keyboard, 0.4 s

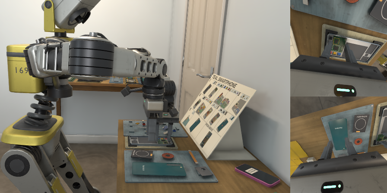R 33 296 777, 0 100 0, -10 0 99, 40. L 94 397 1006, 0 100 0, -100 0 -9, 39. Base. Camera 423, 1 22 98, 100 -5 0

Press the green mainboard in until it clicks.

L> f8 w2 x21
